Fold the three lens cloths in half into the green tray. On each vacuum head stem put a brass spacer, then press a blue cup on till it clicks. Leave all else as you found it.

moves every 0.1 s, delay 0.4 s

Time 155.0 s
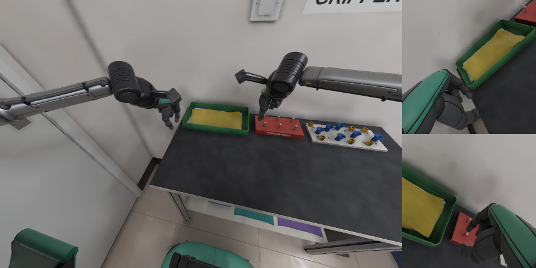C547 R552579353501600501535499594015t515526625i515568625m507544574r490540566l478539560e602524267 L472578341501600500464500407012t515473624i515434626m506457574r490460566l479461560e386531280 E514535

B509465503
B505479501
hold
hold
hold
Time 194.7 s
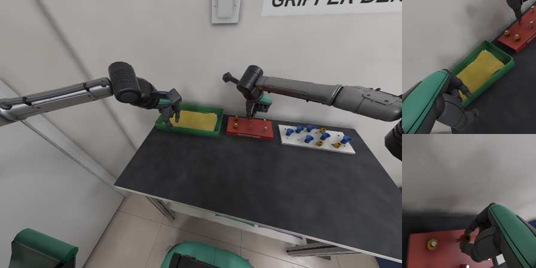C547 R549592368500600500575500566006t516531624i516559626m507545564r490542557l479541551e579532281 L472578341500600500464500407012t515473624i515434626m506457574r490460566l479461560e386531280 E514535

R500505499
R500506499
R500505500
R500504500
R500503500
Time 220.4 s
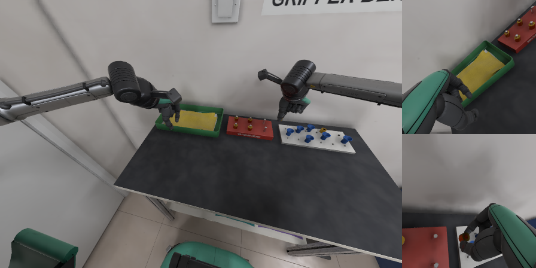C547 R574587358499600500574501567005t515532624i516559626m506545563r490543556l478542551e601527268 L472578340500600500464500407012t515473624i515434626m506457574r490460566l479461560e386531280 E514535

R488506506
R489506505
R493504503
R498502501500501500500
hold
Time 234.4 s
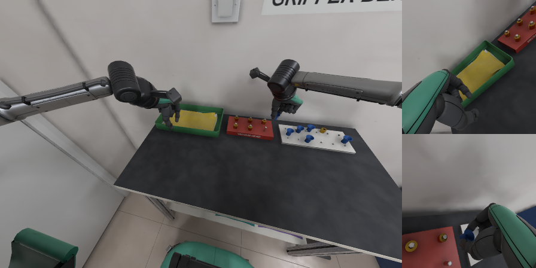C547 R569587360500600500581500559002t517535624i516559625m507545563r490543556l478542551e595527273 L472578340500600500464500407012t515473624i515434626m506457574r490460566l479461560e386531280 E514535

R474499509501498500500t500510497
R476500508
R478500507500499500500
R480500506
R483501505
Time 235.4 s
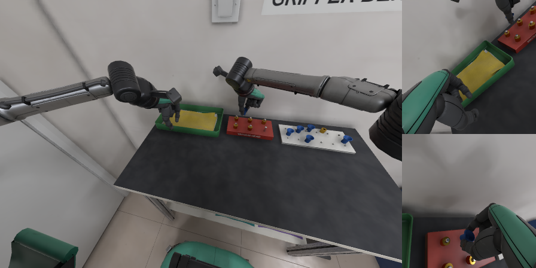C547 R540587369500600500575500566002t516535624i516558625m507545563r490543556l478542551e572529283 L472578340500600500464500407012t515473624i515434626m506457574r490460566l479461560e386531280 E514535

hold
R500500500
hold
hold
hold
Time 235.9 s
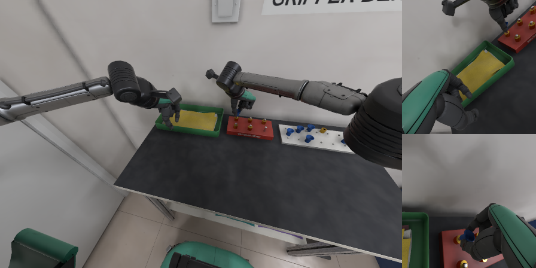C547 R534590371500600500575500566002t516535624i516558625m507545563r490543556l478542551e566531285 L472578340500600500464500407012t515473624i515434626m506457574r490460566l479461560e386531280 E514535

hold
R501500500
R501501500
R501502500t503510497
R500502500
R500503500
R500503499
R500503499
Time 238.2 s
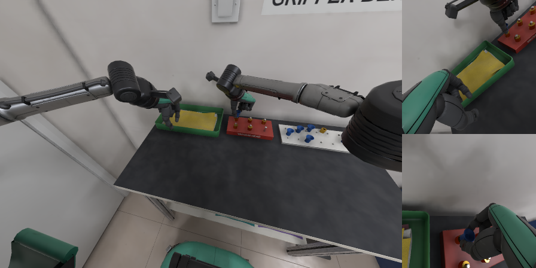C547 R535592371500600500575500566003t516534624i517559626m507545563r490543556l478542551e565532285 L472578340500600500464500407012t515473624i515434626m506457574r490460566l479461560e386531280 E514535

hold
R500502499
hold
R500501500
R500501500
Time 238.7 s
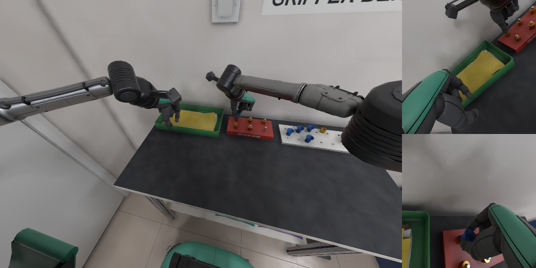C547 R535593371500600500575500566003t516534624i516559625m507545563r490543556l478542551e565532285 L472578340500600500464500407012t515473624i515434626m506457574r490460566l479461560e386531280 E514535

R500502500
hold
R500501500
R500502499
hold
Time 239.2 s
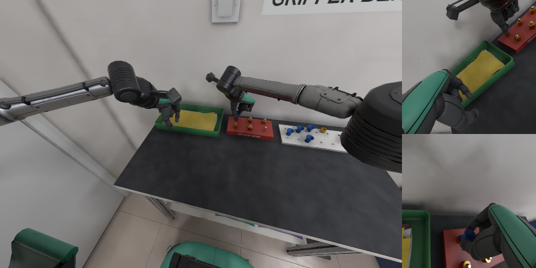C547 R535593371500600500575500566003t516534624i516559625m507545563r490543556l478542551e565533285 L472578340500600500464500407012t515473624i515434626m506457574r490460566l479461560e386531280 E514535

R500502500
R500503500
R500504500
hold
R500504500
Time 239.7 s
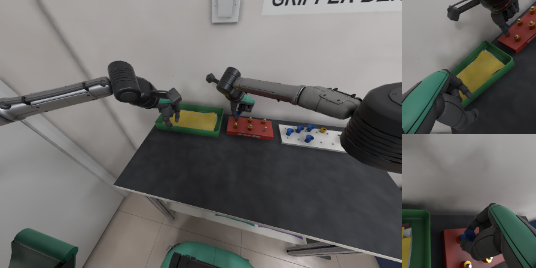C547 R535594371500600500575500566003t516534624i516559625m507545563r490543556l478542551e565533285 L472578341500600500464500407012t515473624i515434626m506457574r490460566l479461560e386531281 E514535

hold
hold
R501505499
hold
R500505500
R500506500
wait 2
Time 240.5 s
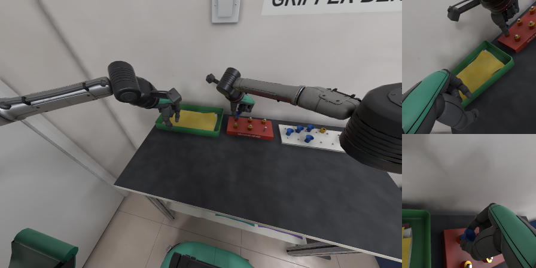C547 R535594371500600501575500566003t516534624i516558625m507545563r490543556l478542551e565533285 L472578341500600500464500407012t515473624i515434626m506457574r490460566l479461560e386531281 E514535

R500507500
hold
R500508499
hold
R501509500
hold
R500509500
R500510500
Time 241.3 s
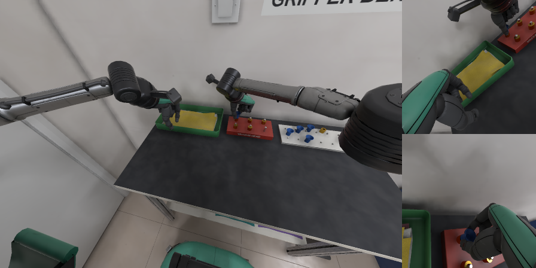C547 R535594372500600501575499566002t516534624i516559625m507545563r490543556l478542551e565533285 L472578341500600500464500407012t515473624i515434626m506457574r490460566l479461560e386531281 E514535

hold
hold
hold
R501506500
R501503500
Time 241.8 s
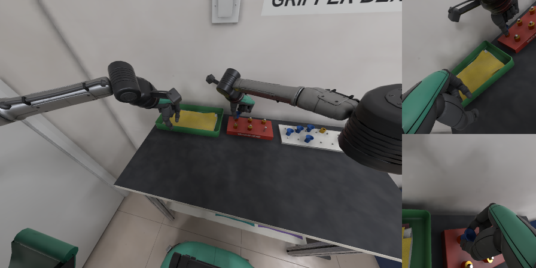C547 R535595372500600501575499566003t516534624i516558625m507545563r490543556l478542551e565534285 L472577341500600500464500407012t515473624i515434626m506457574r490460566l479461560e386531281 E514535

R501501500
R501499500
R500498500t502527488l500500499
R500497500
hold
hold
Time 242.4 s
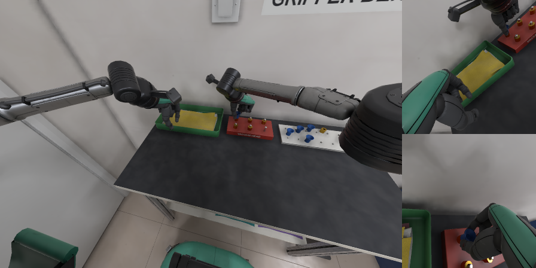C547 R535595371500600500575500566003t516534624i516558625m507545563r490543556l478542551e565533285 L472578340500600500464500407012t515473624i515434626m506457574r490460566l479461560e386531281 E514535

hold
hold
hold
R500499499
hold
hold
hold
R500499499500500500500
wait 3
Rt502520493i504481492
Rt500506498i501494498
Rt500499500i499500500
Rt499499500i498501500
Rt500499500i499501500
Rt500498500i499502500
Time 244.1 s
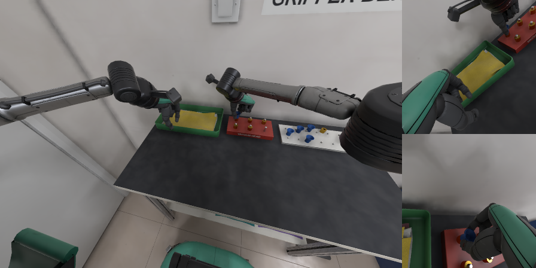C547 R535594371500600500575499566003t516534624i516558625m507545563r490543556l478542550e565533285 L472578340500600500464500407012t515473624i515434626m506457574r490460566l479461560e386531280 E514535

Rt500494499i499506499m500500502r500499502l500499501
R500500500t499490499i499511499m500499505r500498503l500499503
Rt499492500m500497506r500497504l501498506
Ri500505500m499499506r500499506l501499504
Rm499500506r500500504
Rm500501505r500500502l500500502
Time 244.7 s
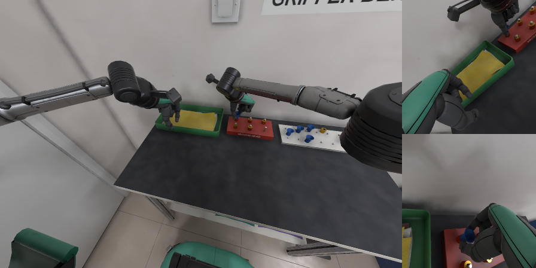C547 R535594371500600500575500566010t516529624i515563625m507545563r490543556l478542551e565533285 L472578340500600500464500407012t515473624i515434626m506457574r490460566l479461560e386531280 E514535

Rm500500502r500500502
Rm500500501r500500502
Rm500500501r500500502l500500502
Rr500500502
hold
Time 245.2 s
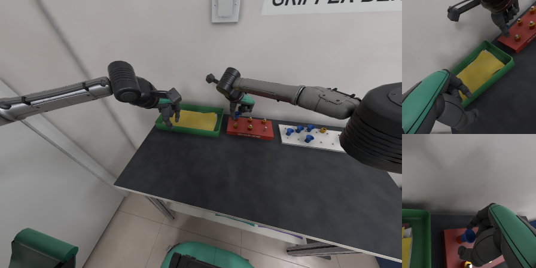C547 R535594371500600500575500566021t515521624i515572625m506543573r490541563l478540556e565533285 L472578340500600500464500407012t515473624i515434626m506457574r490460566l479461560e386531280 E514535

Rl501499501
R500499500
R500496500
R500492500
R501488500
R501485500
R500483500
R500483500
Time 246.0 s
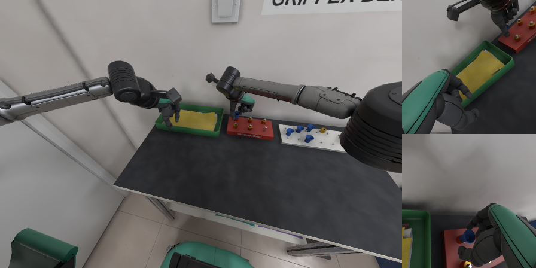C547 R535593371500600500575500566021t515521624i515572625m506543574r490541566l479539560e565533285 L472578340500600500464500407012t515473624i515434626m506457574r490460566l479461560e386531280 E514535

R500488500
hold
hold
hold
hold
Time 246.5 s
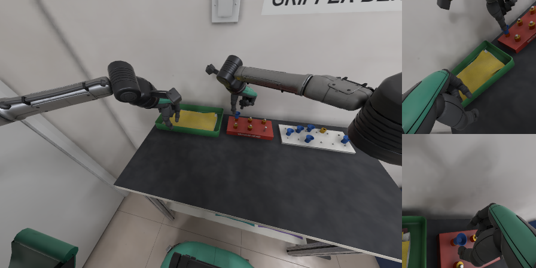C547 R535586371500600501575500566021t515521624i515572625m506543574r490541566l479539560e566529285 L472578340500600500464500407012t515473624i515434626m506457574r490460566l479461560e386531280 E514535

R507499498500499500500t500503500i500498500
R514499496500497500500t500505500i500497500
R520498495500497500500i500497500
R521498495500497500500t500503500i500497500
R522498495500496500500t500502500
R524499495500496500500t501511498i501490498m500500498r500500498l500500498
R527499494499495500500t500501500i500499500m500501500r500499500l500501500
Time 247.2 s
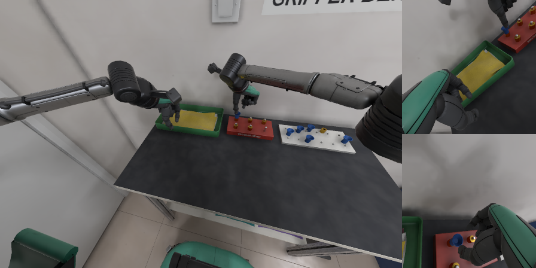C547 R538585371500600500574500567018t515524624i515570625m506543574r490541566l479539560e569528284 L472578340500600500464500407012t515473624i515434626m506457574r490460566l479461560e386531280 E514535

R530499493499495500500t501510498i501491498m500500499r500500499l500500499
R533499492500495500500t499495501i499504501m500500501r500500501l500500501
R536499492500494500500
R539499491500493501500
R542499490500493501500
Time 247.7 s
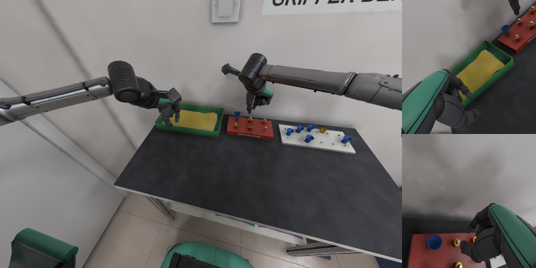C547 R550584368500600500569500572006t516532623i516563624m506543573r490540565l479539559e582527280 L472578340500600500464500407012t515473624i515434626m506457574r490460566l479461560e386531280 E514535

R545500490500493500500
R546500490499492500500
R546501489499491500500
R547501489500492500500
R545502489500493501500
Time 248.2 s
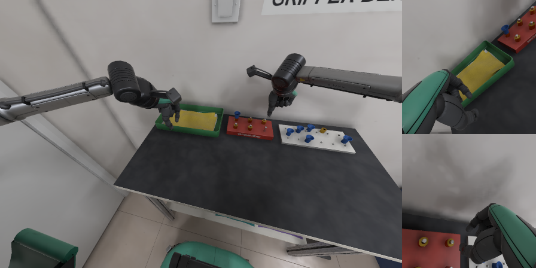C547 R567584364500600500561500579012t515528624i515567625m506543574r490540566l478539560e598526270 L472578340500600500464500407012t515473624i515434626m506457574r490460566l479461560e386531280 E514535

R543502490500493501500
R540502491500494500500
R536503492500495500500
R532503493500496500500
R529503493
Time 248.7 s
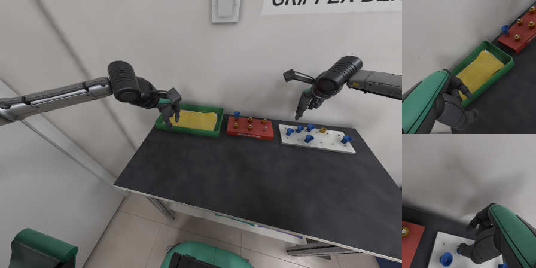C547 R593585359500600500548500588013t515527624i515567625m506543574r490540566l478539560e611527257 L472578340500600500464500407012t515473624i515434626m506457574r490460566l479461560e386531280 E514535

R524502494500499500500
R520503495
R517507496
R514511497
R513514497
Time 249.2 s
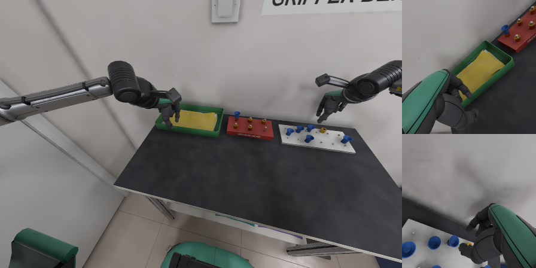C547 R612586355500600499541500591013t515527624i515567625m506543574r490540566l478539560e617529249 L472578340500600500464500407012t515473624i515434626m506457574r490460566l479461560e386531280 E514535

R511514497
R506509498
hold
hold
hold
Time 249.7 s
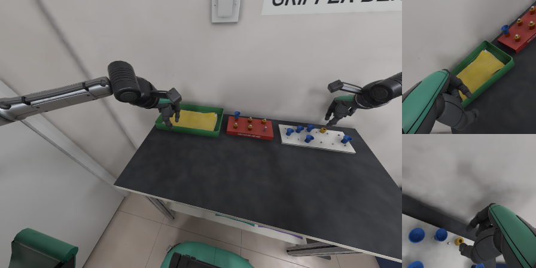C547 R620591353500600499540501592013t515527624i515567625m506543574r490540566l478539560e618531246 L472578340500600500464500407012t515473624i515434626m506457574r490460566l479461560e386531280 E514535

hold
R501502500
R502504500
R502506500
R501507500501499500500
R500510500
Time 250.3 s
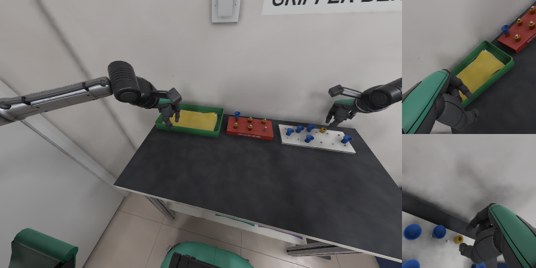C547 R622593353500600500540500592013t515527624i515567625m506543574r490540566l478539560e619532246 L472578340500600500464500407012t515473624i515434626m506457574r490460566l479461560e386531280 E514535

R500511499500500500500
R500510500
R500509500
R500507500
R500506499
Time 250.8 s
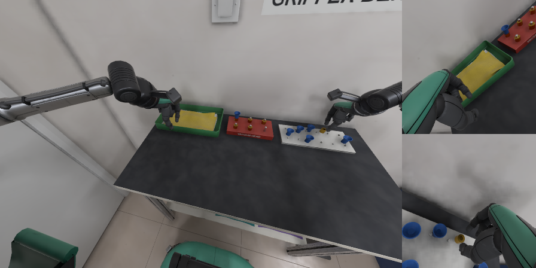C547 R623597353500600500540500592013t515527624i515567625m506543574r490540566l478539560e619533246 L472578340500600500464500407012t515473624i515434626m506457574r490460566l479461560e386531280 E514535

hold
hold
hold
Rt500506500i500496500
hold
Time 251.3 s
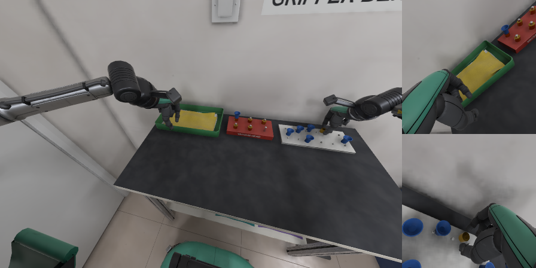C547 R623601353500600500540500592013t515527624i515567625m506543574r490540566l478539560e618535247 L472578340500600500464500407012t515473624i515434626m506457574r490460566l479461560e386531280 E514535

Ri500496500
Rt500505500i500496500
Ri500496500
Rt500502499i500498499
Rt501508497i501492497m500500499r500500498l501500499
Rt502515495i503486495m500500497r500500497l501500497
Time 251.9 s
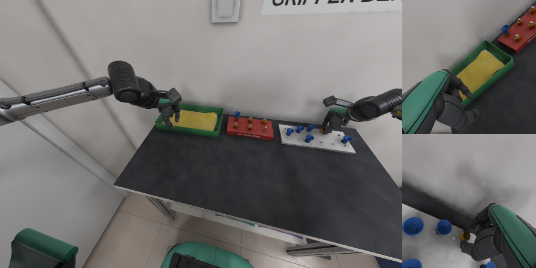C547 R623602353500600500540500592006t515532624i515564625m506543574r490540566l478539560e618535247 L472578340500600500464500407012t515473624i515434626m506457574r490460566l479461560e386531280 E514535

Rt502517494i503485495r500500497
Ri502485495m500500497r500500497l501500497
Rm500500497r500500497
Rt502515495i502484495m500500497r500500497l500500498
Rm500500497r500500497l500500498
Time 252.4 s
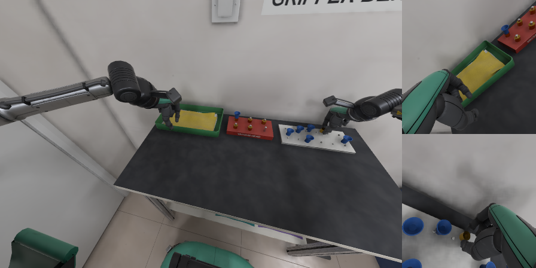C547 R623602353500600500540500592003t515534624i516561625m507544573r490540565l479539558e618535247 L472578340500600500464500407012t515473624i515434626m506457574r490460566l479461560e386531280 E514535

hold
Rm500500497r500501497l500501498
R500496500
R500490500m500500497l500501498
R500485500
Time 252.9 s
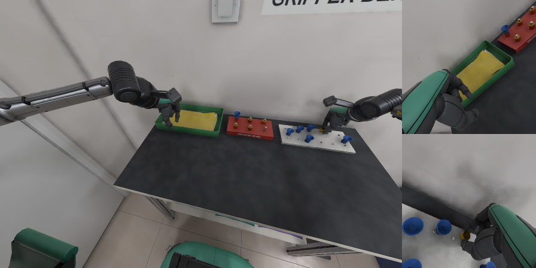C547 R623602353500600500540500592002t515535624i516561625m507544568r490540560l479539554e618535247 L472578340500600500464500407012t515473624i515434626m506457574r490460566l479461560e386531280 E514535

R500484500m500501498r500501499l500501499
R499484500e501492499
R497483500500501500500e501491498
R491484500500502500500r499501499e500492500
R484484500500504500500
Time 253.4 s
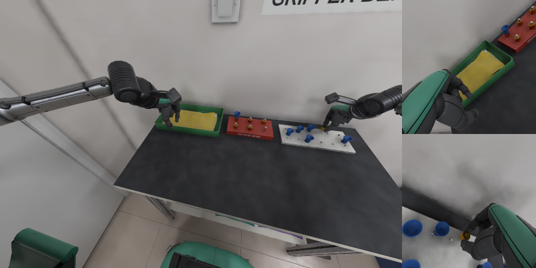C547 R623598353500600500540500592003t515535624i516561625m507544564r490541557l478541552e618534246 L472578340500600500464500407012t515473624i515434626m506457574r490460566l479461560e386531280 E514535

R477487500500506500500
R474492499500507500500
R471496500500507500500
R469498500500508500500
R467498500500509500500
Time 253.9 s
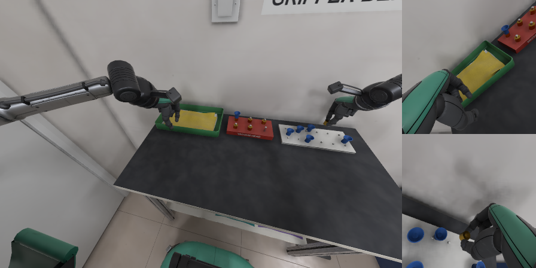C547 R619590353500600500543500590003t515535624i516561625m507545563r490542556l478541551e619530246 L472577340500600500464500407012t515473624i515434626m506457574r490460566l479461560e386531280 E514535

R466498499499510500500
R464498499499511500500
R463498500500511500500
R464499500500510500500
R465499500500508500500
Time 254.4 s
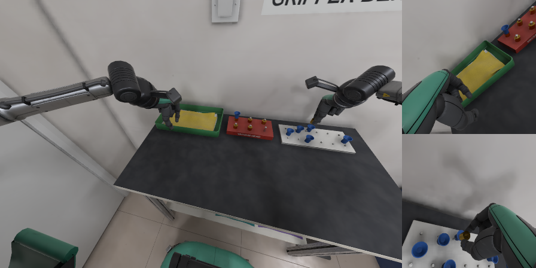C547 R604588352500600501555499583003t515535624i516561625m507545563r490542556l478541551e616529250 L472578340500600500464500407012t515473624i515434626m506457574r490460566l479461560e386531280 E514535

R466499499500507499500
R468499499499506500500
R470500499499505500500
R473500500500503500500e486496514
R476500500500502500500
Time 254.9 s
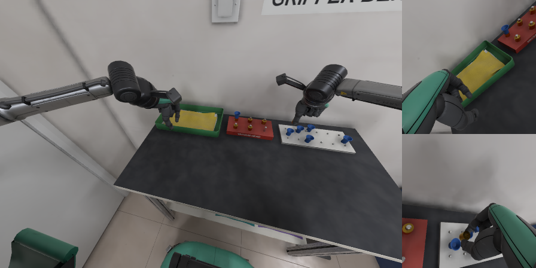C547 R585587352500600500569500572003t515535624i516561625m507545563r490542556l478541551e610528259 L472578340500600500464500407012t515473624i515434626m506457574r490460566l479461560e386531280 E514535

R480500500
R482502499
R484504499
R485506500
R487507500
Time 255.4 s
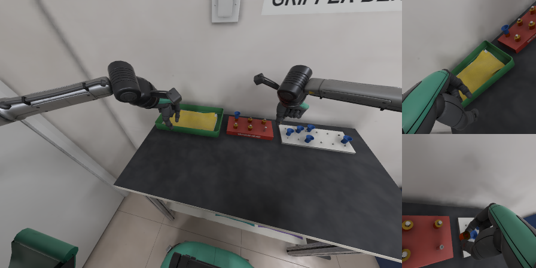C547 R570588352500600500575500566003t515535624i516561625m507545563r490542556l478541551e603527267 L472578340500600500464500407012t515473624i515434626m506457574r490460566l479461560e386531280 E514535

R490505499
hold
hold
hold
R501500501
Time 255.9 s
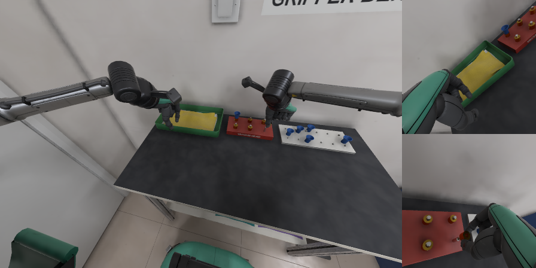C547 R562590351500600500575500566003t515535624i516561625m507545563r490542556l478541551e598528270 L472578340500600500464500407012t515473624i515434626m506457574r490460566l479461560e386531280 E514535

R501500502
R501501501
R501502500
R501503500
R500503500
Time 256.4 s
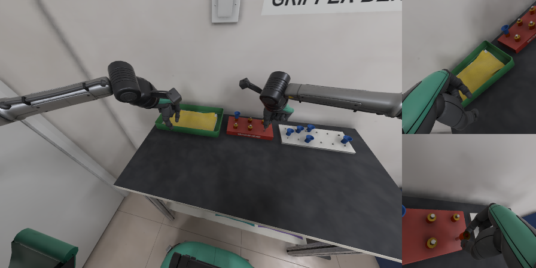C547 R561591351500600500575500566003t515535624i516561625m507545563r490542556l478541551e598528271 L472578340500600500464500407012t515473624i515434626m506457574r490460566l479461560e386531280 E514535

R500503500
R500503500
R500504499
R500506499
R500506500
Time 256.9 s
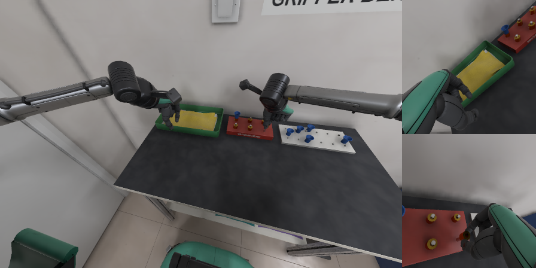C547 R561592352500600500575500566003t515535624i516561625m507545563r490542556l478541551e598529271 L472578340500600500464500407012t515473624i515434626m506457574r490460566l479461560e386531280 E514535

R500506500t503515495i502484494r500501500
R500505500
R501505500
R500505500
R500505500
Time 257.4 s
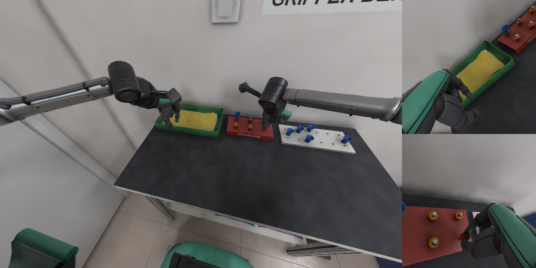C547 R561595352500600500575500566003t514535624i516561625m507545563r490542556l478541551e598530271 L472578340500600500464500407012t515473624i515434626m506457574r490460566l479461560e386531280 E514535

R500503500
R500503500
hold
hold
R500500500
